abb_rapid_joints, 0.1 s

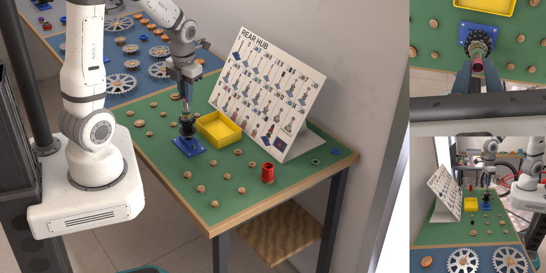R joints -32 7 134 0 40 0, 356 184 195, 0 0 -100, 53 -85 0, 19. Torso joints 536. Camera 106 -1068 1023, 19 77 -61, 97 -26 -3
MoveAbsJ [-31.7,6.7,133.7,0.1,39.8,-0.5], vmax, fine, tool0;
g_MoveTo 18.6;
Set_torso [535.8];

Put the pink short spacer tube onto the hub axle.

MoveAbsJ [-31.8,9.4,134.9,0.1,35.8,-0.5], vmax, fine, tool0;
g_MoveTo 14.7;
